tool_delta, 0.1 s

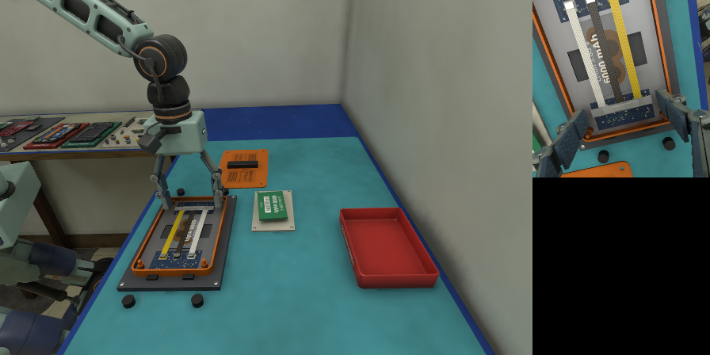R -171 358 515, 1 100 0, -100 1 2, 94. Base. Camera 400, -2 52 86, 100 4 0

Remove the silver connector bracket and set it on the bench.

R500500506500500500500
